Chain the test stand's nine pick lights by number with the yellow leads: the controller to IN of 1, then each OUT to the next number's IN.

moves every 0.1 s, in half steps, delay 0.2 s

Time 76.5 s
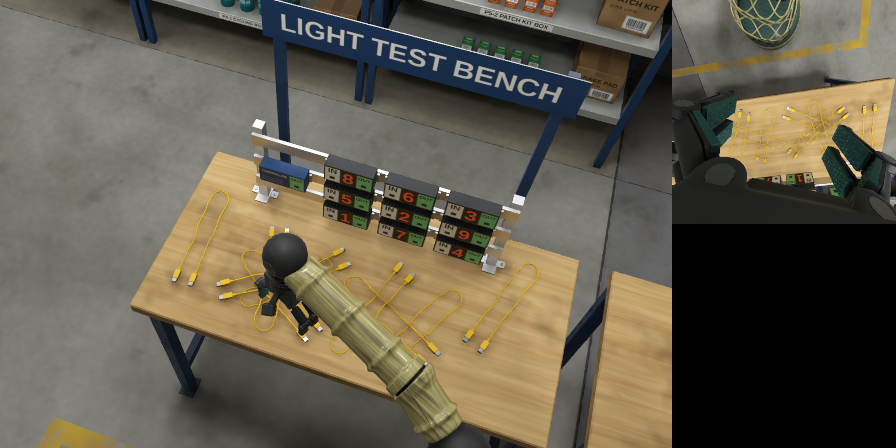C558 R478841408499600499429500571112e557812322

hold
R500498500
R500492500e500492500
R500484500e500484500
R497478499e500476500
R499472498e500472500
R500464500e500466500
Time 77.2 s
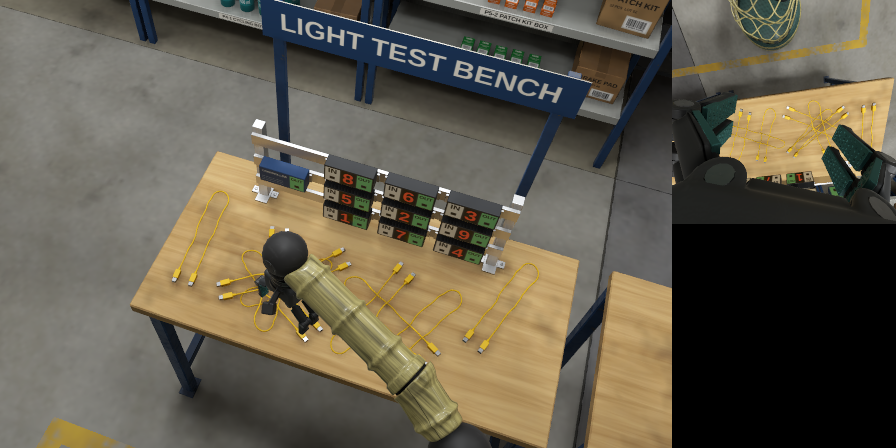C558 R478838408499600499430500571112e557809322

R500458500e498460501
R500452500e497456499
R500452500e498458501
R500456500e498458501
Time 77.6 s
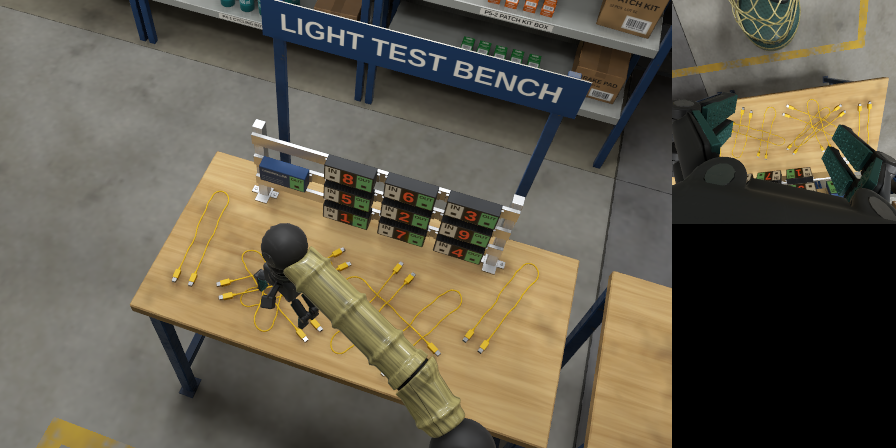C558 R478831408499600499429500571112e557803322

R500462500e500460500
R500462500e500460500
R500460500e500460500
R500458500e500460500
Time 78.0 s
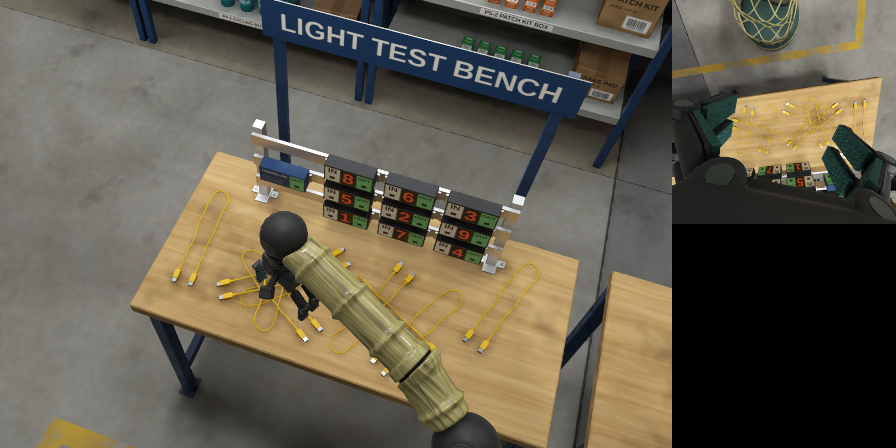C558 R478820408499600499429500571112e556791322

R500460500e501460502
R498460501e501460502
R498458501e500458500
R500456500e499458498
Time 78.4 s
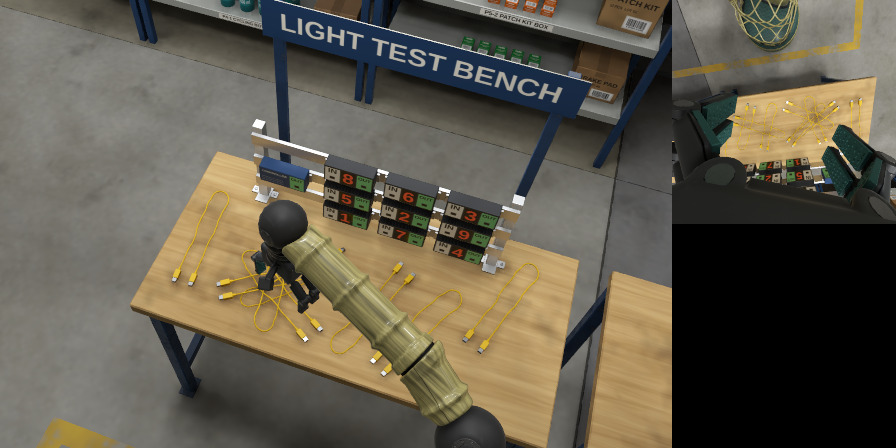C558 R478811408499600499430500571112e556782322

R500458500e499458498
R500460500e500460500
R500462500e502462499
R500462500e502462499
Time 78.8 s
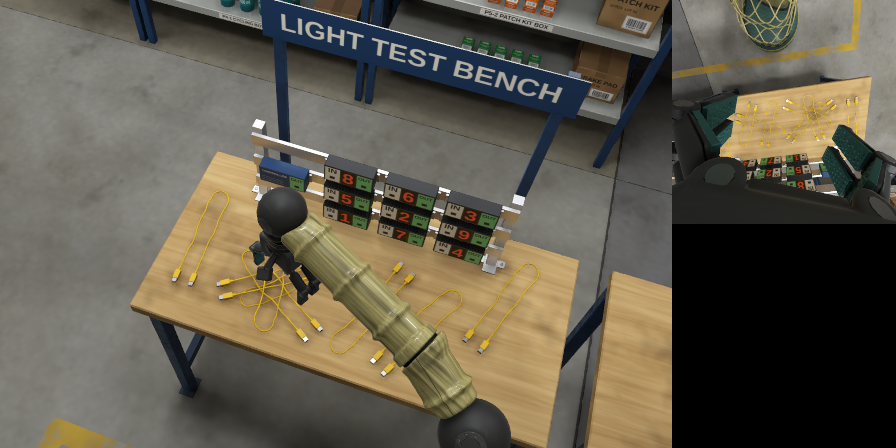C558 R478802408499600499430500571112e556773322

R499462498e502462499
R499458498e500460500
R500458500e500460500
R498462501e500460500
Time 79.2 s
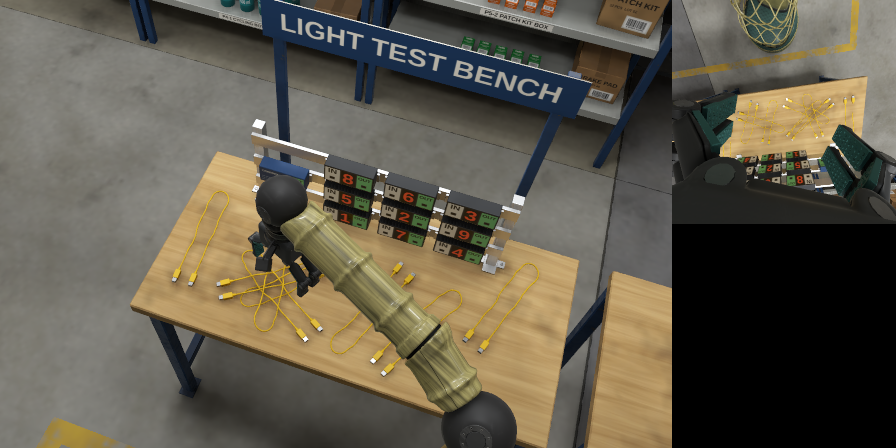C558 R478793408499600499429500571112e556764322

R498462501e500460500
R500460500e500460500
R500458500e500460500
R500458500e500460500
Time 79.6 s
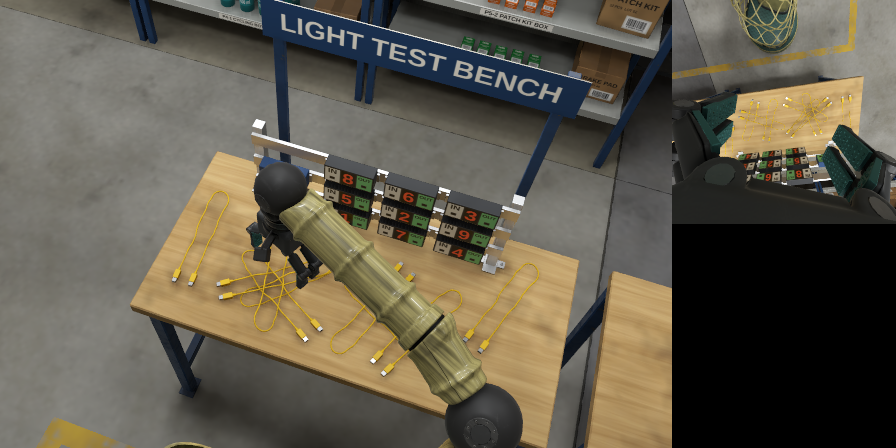C558 R477784408499600499430500571112e556755322

R500462500e500460500
R500464500e502460499
R500460500e500458500
R500456500e500458500
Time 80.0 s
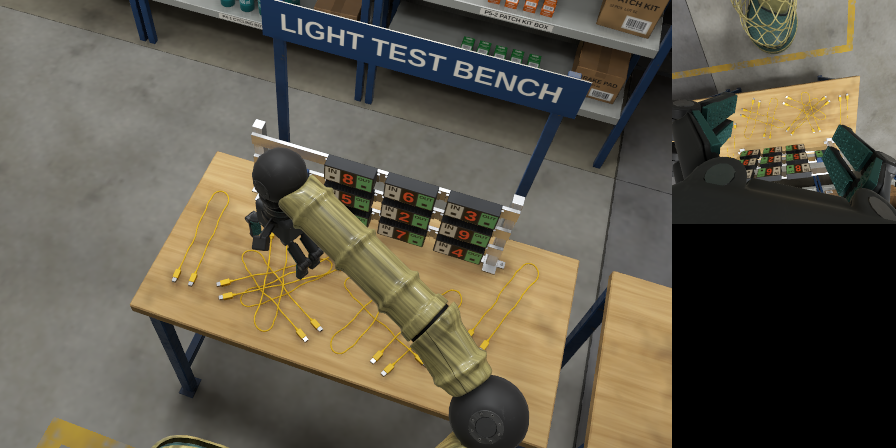C558 R478775408499600499429500571112e556746322

R499456498e500458500
R497460499e500460500
R500462500e500462500
R500462500e500462500
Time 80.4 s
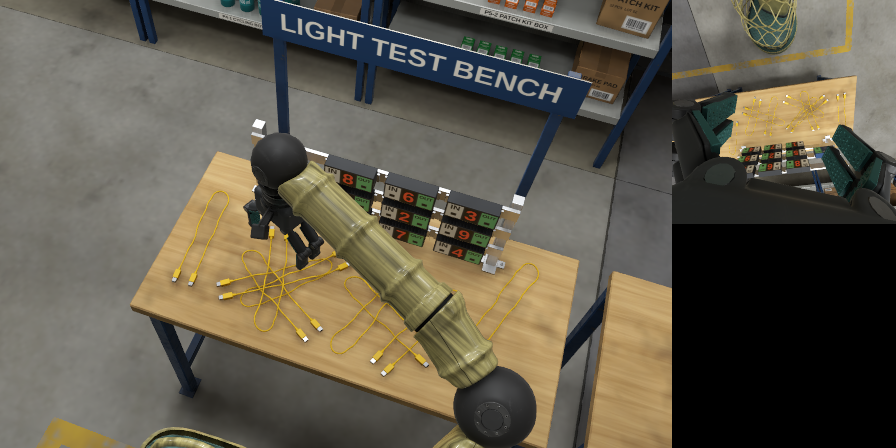C558 R478766408499600499430500571112e556737322

R500462500e500462500
R500466500e503462501
R500472500e504464501
R500480500e503474501
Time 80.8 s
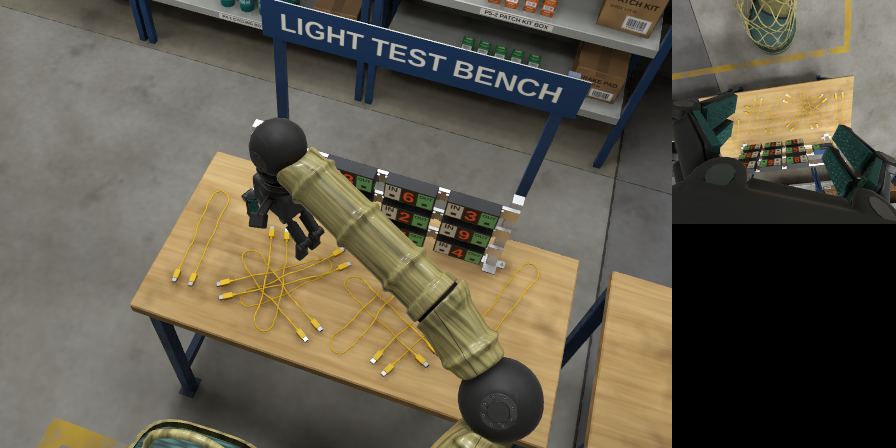C558 R478758408499600499430500571112e556729322

R498488501e500488500
hold
hold
hold
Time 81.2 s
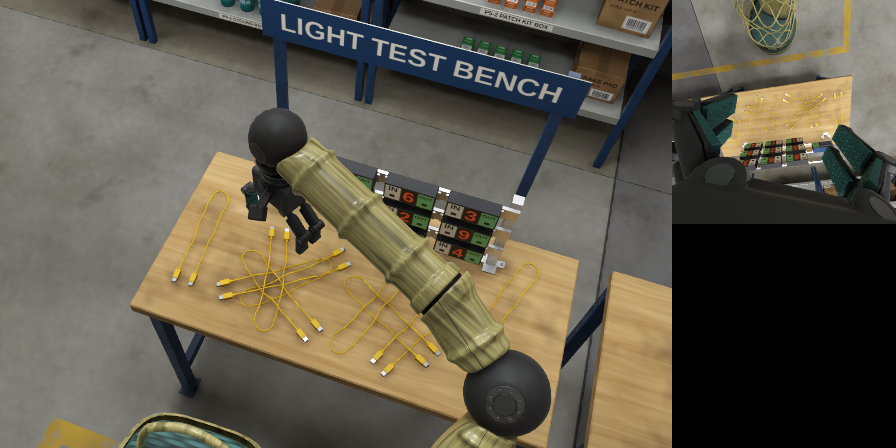C558 R478754408499600499430500571112e557725322

hold
B500500502
B500500508
B500500517
B500500526
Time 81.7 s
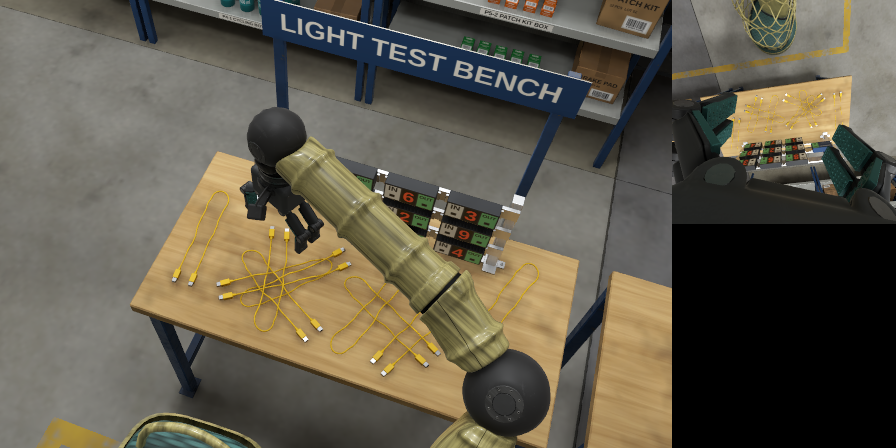C558 R476754408499600499429500570112e556725323

R496500501 B500500535
B500500543
B500500550
B500500557
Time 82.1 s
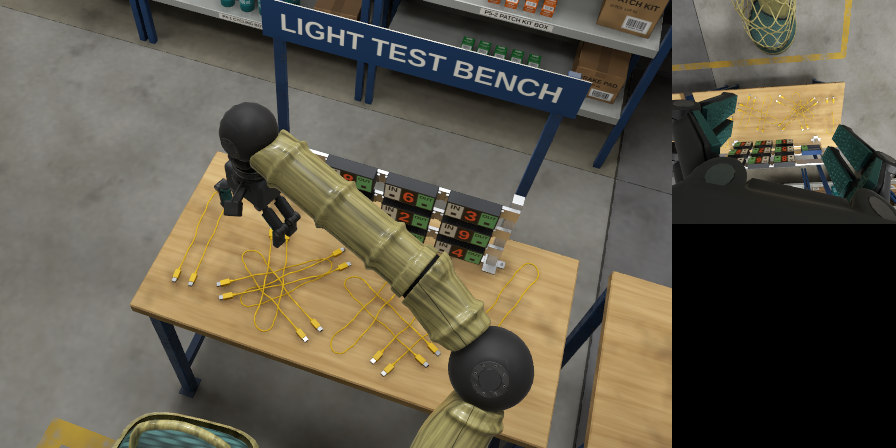C558 R462754411499600499422500563112e550725335

R498500500 B500500563
R496500500 B500500568
B500500573
B500500576
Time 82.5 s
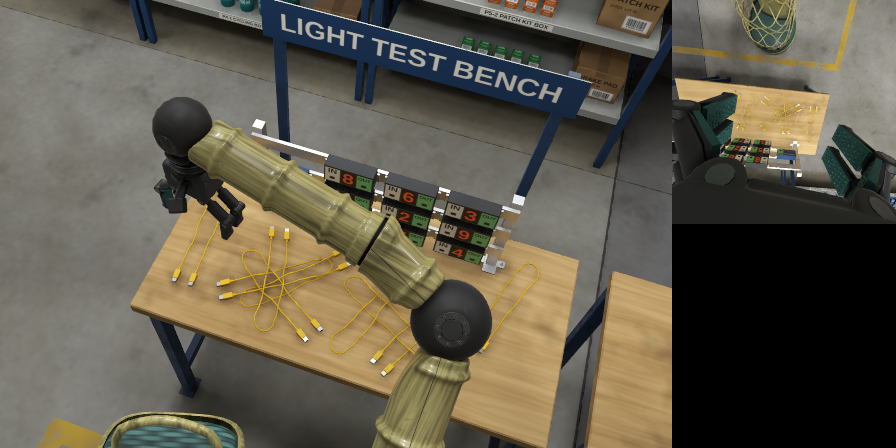C558 R439754413500600499413500549112e540725349

R498498500 B500500579
B500500580
B500500581
B500500580
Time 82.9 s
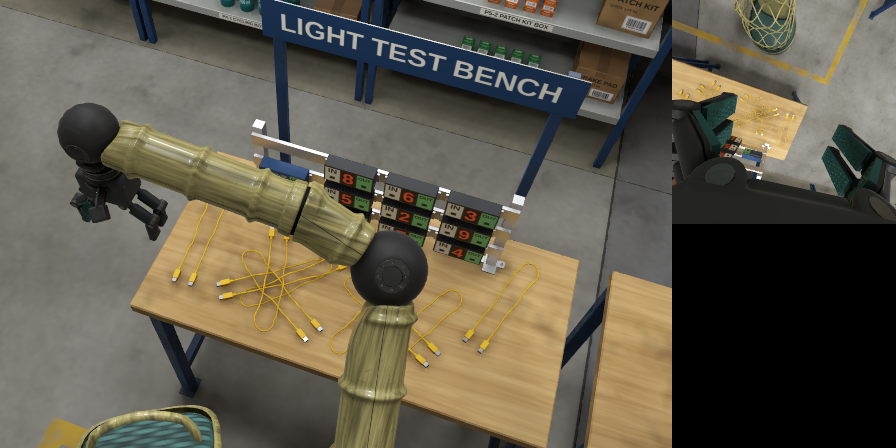C558 R401754407500600499403500524112e513725374

B500500578
B500500576
B500500573
B500500568
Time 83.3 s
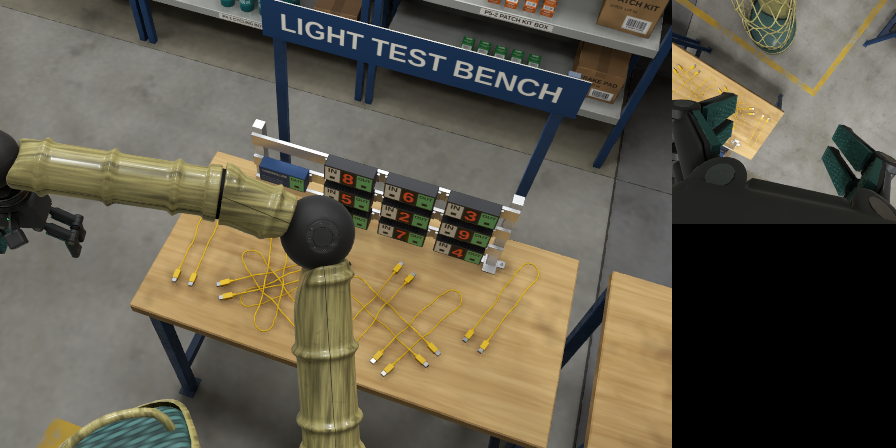C558 R369754393500600499400500500112e486725388

B500500562
B500500556
R503500500 B500500549
B500500541
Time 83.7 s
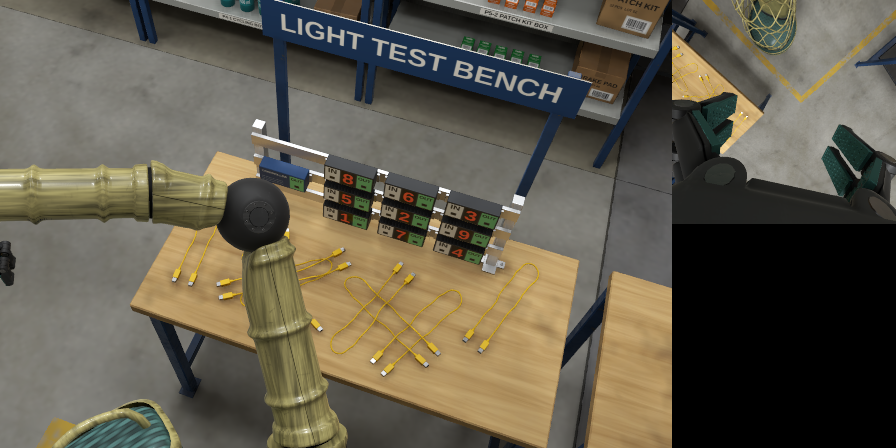C558 R347754376500600499402500481112e462725394

B500500534
R503498500 B500500525
B500500516
R504498501 B500500507
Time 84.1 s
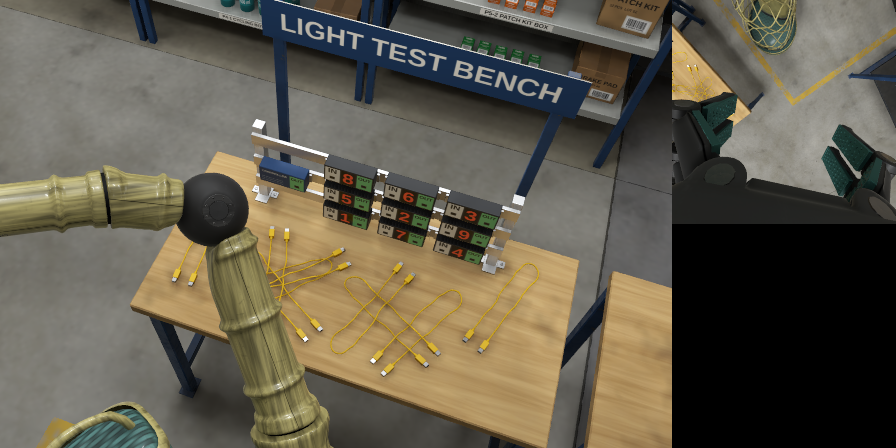C558 R336754365501600499405500470112e449725396

R503500503 B506500502
B519500500
B532500499
B542500499
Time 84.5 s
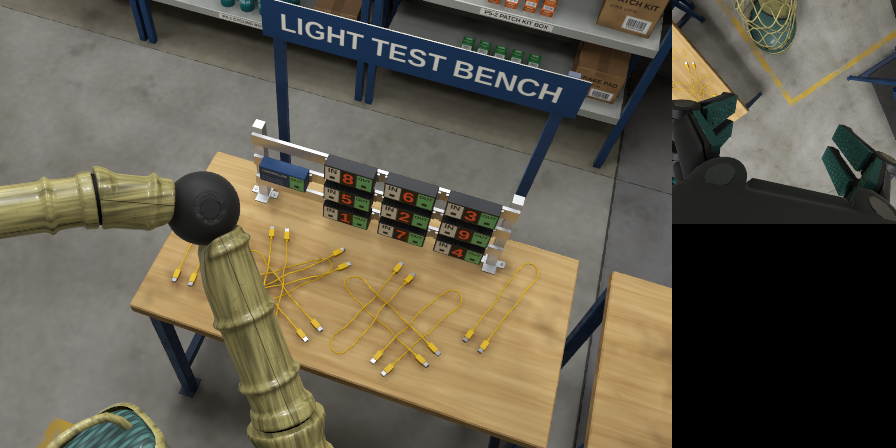C558 R335753366500600500405500469112e447725399

B548500499
B549500499
B544500499
B534500500
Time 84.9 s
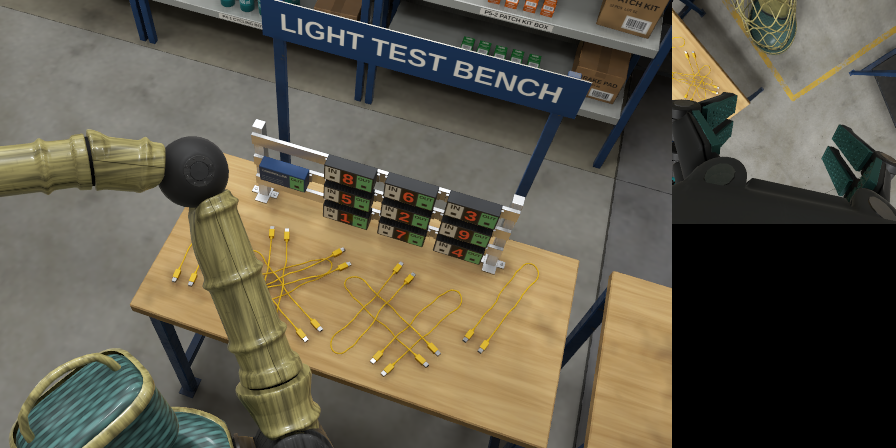C558 R328754387500600499405500469112e441725419

B521500500
B508500497
B501500488
B500500473
